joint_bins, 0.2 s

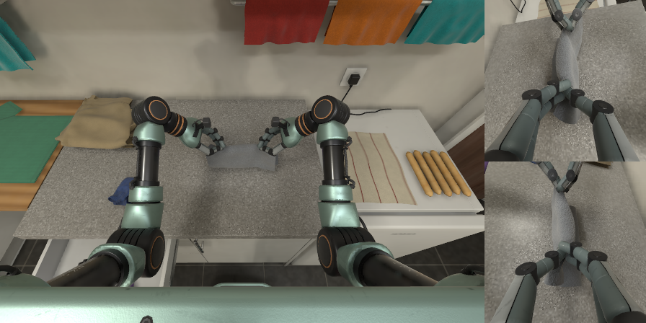R joints 22 -4 93 36 -101 9, 558 -69 275, 16 63 -76, 98 0 20, 0, tips 0 -7 146, 12 -2 146, -12 8 148. L joints 22 -3 94 38 -100 8, 557 74 276, 16 -63 -76, -98 1 -22, 0, tips 0 5 146, 12 0 146, -12 -8 149. Torso joints 841. Base. Head 0 56. Camera 125 0 830, 55 0 -83, 0 -100 0

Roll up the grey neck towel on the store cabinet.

123 130 135 133 127 129 0 128 128 128 128 128 128 128 128 128 124 130 134 135 127 130 0 128 128 128 128 128 128 128 128 128 128 128 128 128 128 128
